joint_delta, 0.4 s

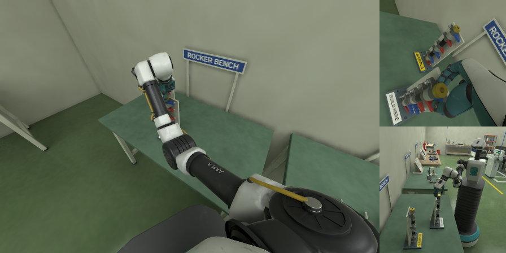R joints 59 -11 75 -23 -97 16, 651 -185 333, -1 -2 -100, 94 -34 0, 40, tips 15 19 124, 23 74 126, 6 74 125, -10 41 66, -21 39 59. Torso joints 340. Base. Head -26 44. Camera 86 -39 702, 62 -32 -72, -44 -90 2

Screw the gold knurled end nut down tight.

R508595543840465145501t500499500i500500500m500500500r500500500l500500500 B500500500 E501500
